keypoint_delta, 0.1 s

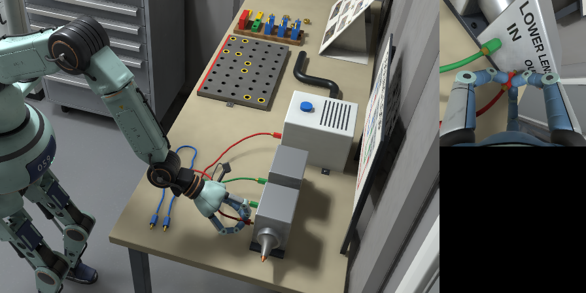R 111 992 768, 84 50 -22, 2 -43 -90, 10, tips 0 -17 132, 5 3 130, -14 8 132. Base. Camera 1053, 3 69 72, 100 -4 0

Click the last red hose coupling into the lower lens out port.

R504499498501496492500504510t500514491i488493490m517489487 B500500500
